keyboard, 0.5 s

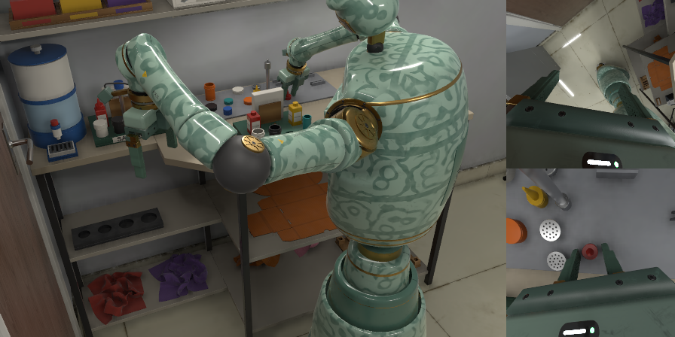R 107 862 1777, -17 95 27, 80 -2 59, 40. L -212 565 896, 0 100 0, 39 0 92, 110. Base. Camera 889, -2 56 83, 100 3 0

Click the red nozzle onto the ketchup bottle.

R> a1 f3 x40
